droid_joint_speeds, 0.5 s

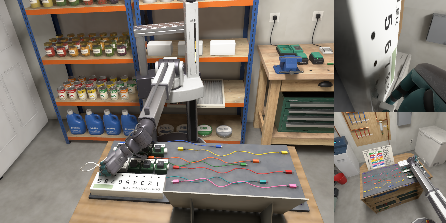R joints 14 92 306 -57 -61 -1, 852 -377 70, -33 -78 -53, 93 -35 -6, 0, tips 14 42 120, 15 65 122, 7 32 70, -8 28 63, -17 31 56. Torso joints 555. Base. Camera 1762 -112 925, -84 4 -54, 9 99 -7

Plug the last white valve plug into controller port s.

[0.00, 0.00, 0.007, 0.00, 0.00, 0.00, 1.00, -0.001, -0.022, 0.003, -0.002, 0.019, 0.002, 0.000, 0.000, 0.004, 0.001, 0.000, 0.004, -0.001, 0.001, 0.002, 0.000, 0.000, 0.000, 0.000]
